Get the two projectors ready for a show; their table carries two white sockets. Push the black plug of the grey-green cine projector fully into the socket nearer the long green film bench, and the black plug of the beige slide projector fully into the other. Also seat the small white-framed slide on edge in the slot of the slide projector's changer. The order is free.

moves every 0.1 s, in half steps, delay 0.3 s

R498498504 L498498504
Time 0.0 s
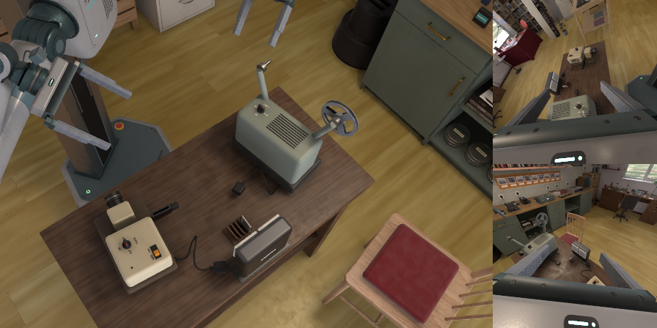C561 R441721394585551484476509403128e353752362 L521747488466560428428533561128e509754598

hold
R500498502
R502500498504502500500 L498498502
R507504493506502500500
R513508487510504501500e508516499
R517512483512506501500e512516501
R522516478516508501500e514522501
R528520474518508502500e516524501
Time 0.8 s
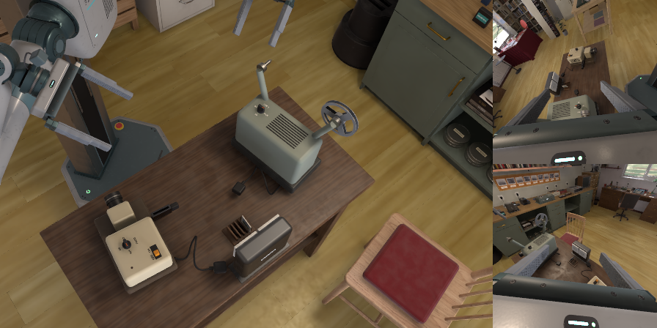C561 R442721393584552485475512404128e353753362 L521747488466560428428533561128e510754598

R534526469520510502500e520526502
R539532467522510504500e524528502
R545540464524512504500e526532504
R551548462527512506500e528538504
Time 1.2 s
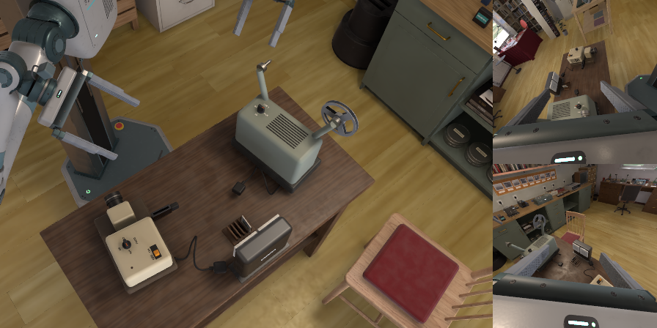C561 R446724389583554486472520406128e355755363 L521747487466560428428533561128e510754598

R555558461529514508500e533538505
R561566461529516508500e539542507
R567576462529516510500e541542507
R571584464527516512500e545544508
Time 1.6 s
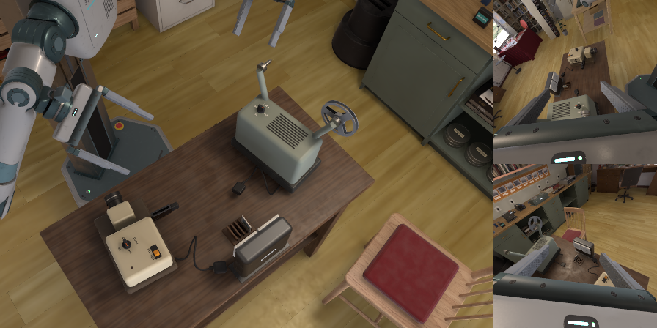C561 R455732382580559489464533413128e360762363 L521747487466560428428533561128e509754598

R576594470527516514500e551544510
R580602475525516514500e553542512
R585610481525518516500e559544513
R585618489522518518500e561540513
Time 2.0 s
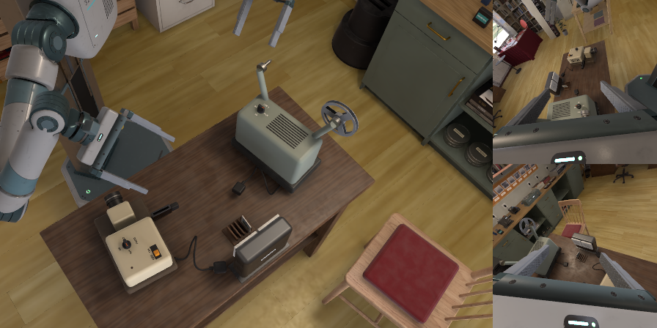C561 R464743376576564492456543421128e365767364 L521747487466560428428533561128e509754598

R586622495520516520500e567538514
R587628503516516523500
R585630511514514523500
R582632517510514523500
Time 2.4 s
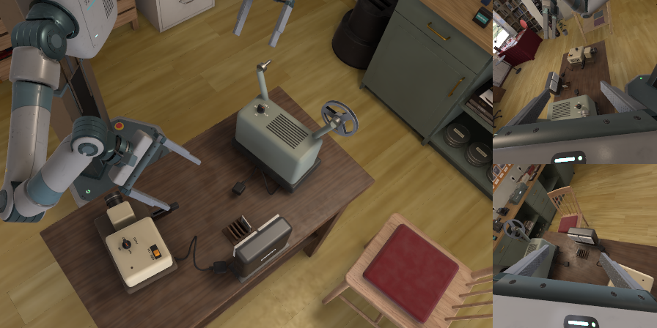C561 R478761373569572495445548432128e374774366 L521747487466560428428533561128e509754598

R578632526506512524500e574530522
R575628530502510524500e574526524
R571624532498510522500e574518522
R565620535496508522500e574518524
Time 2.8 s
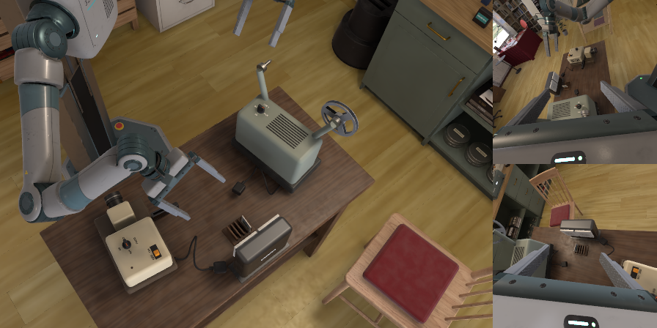C561 R493785374557582496432544441128e387781369 L521747487466560428428533561128e510754598

R559616535492508521500e572516524
R553608536490506521500e572512526
R547600534488506519500e570510526
R543590533485504517500e568506526
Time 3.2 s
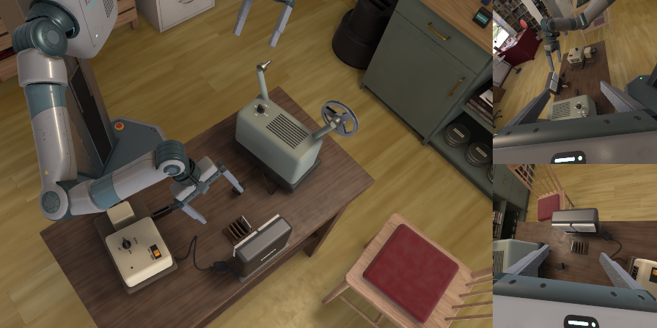C561 R503802378547588493425536444128e396783372 L521747488466560428428533561128e509754598

R537582529483502515500e564504525
R534572525483502513500e560502523
R528564522483502513500e556498521
R526556518483502511500e552498522
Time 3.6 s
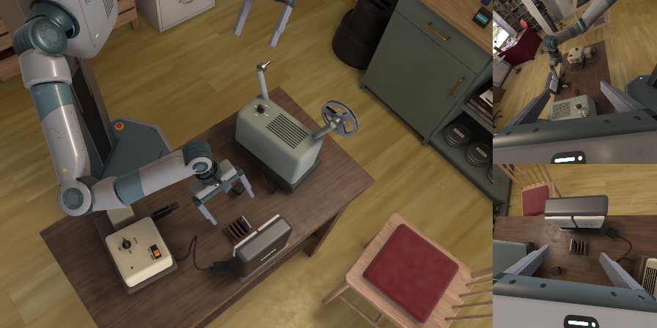C561 R511819383537592486420523444128e406784376 L521747487466560428428533561128e509754598

R521548514483500509500e548496520
R519540512483500507500e542498519
R517532509484498505500e538498517
R513526507486498505500e531498515
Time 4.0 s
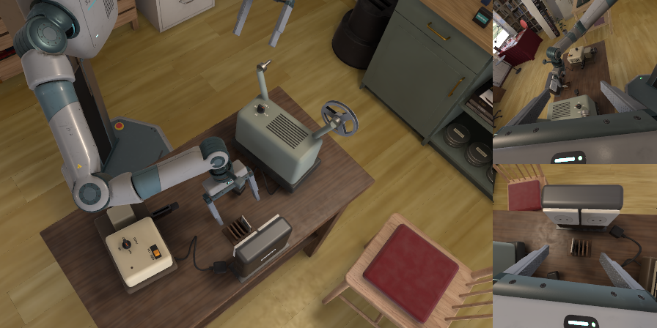C561 R516830386530593477418512444128e415784379 L521747488466560428428533561128e510754598

R510518505490500503500e527496514
R506514505492500503500e521498510
R504508504
hold
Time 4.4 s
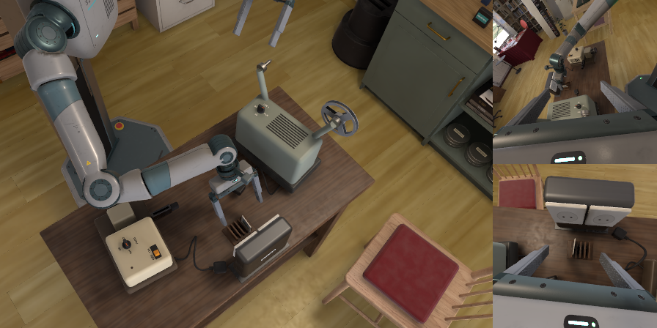C561 R519835388526591469418504442128e420784381 L521747488466560428428533561128e510754598

R500500502498500500500
hold
hold
hold
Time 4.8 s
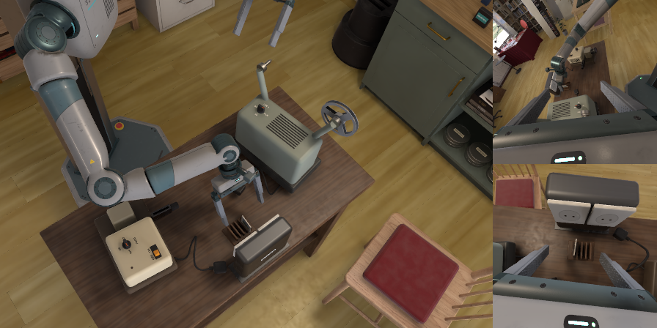C561 R520837388525591467418502442128e422783382 L521747488466560428428533561128e509754598

hold
hold
R496496502
R496494504
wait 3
R498498500500500500496
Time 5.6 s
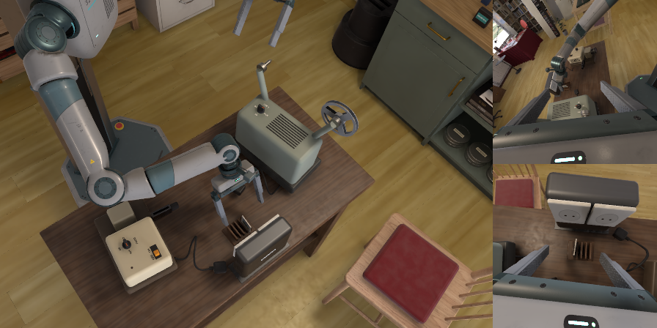C561 R520837388525591466418502442128e422783382 L521747488466560428428533561128e510754598

R500504498
R501512494500500500496
R507526489500502500496
R511538485500502500496
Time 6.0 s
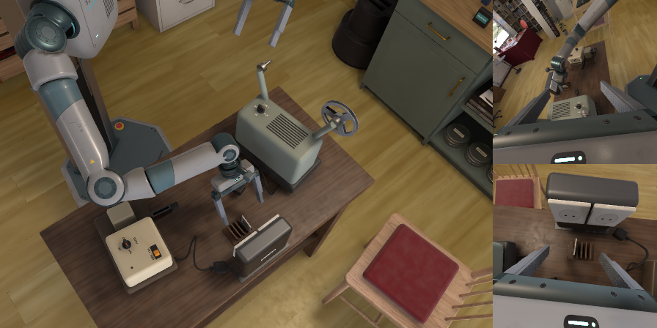C561 R520837388525591466418502442124e423783382 L521747488466560428428533561128e510754598

R513546483498502500496
R513546483498502500496
R509538487498502500496
R505528490500500500496
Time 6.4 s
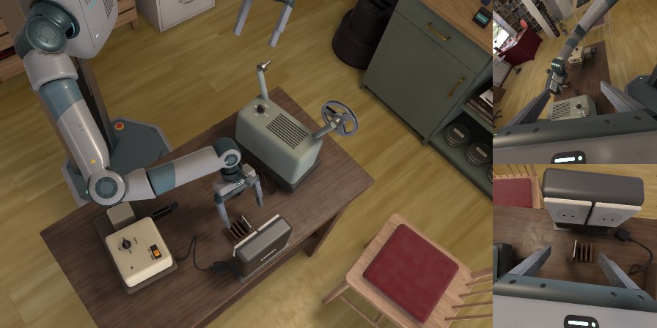C561 R521841386525591466418501443116e423784383 L521747488466560428428533561128e510754598

R502516496500500500496
R502508498500500500496
R500502500500500498496
R500500500500500498496
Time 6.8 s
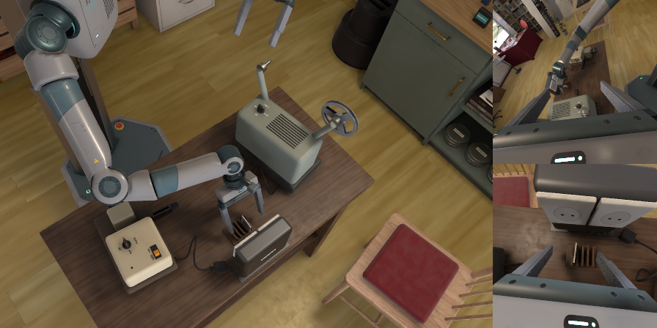C561 R523848384524591466417501444108e424786385 L521747488466560428428533561128e510754598

R498498502500500500496
R498498502500500500496
R498496502500500500496
R498498502500500500496
